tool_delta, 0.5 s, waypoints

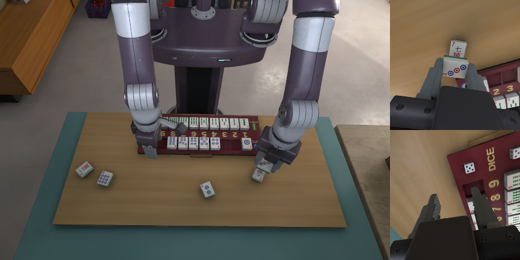R -102 629 361, 1 100 1, 13 -1 99, 54. L 220 620 306, -3 100 -3, -87 -1 50, 39. Base. Camera 710, 2 83 56, 100 -3 0

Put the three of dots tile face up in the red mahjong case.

R605416508501501509500 L477611505493500598461 B500500500
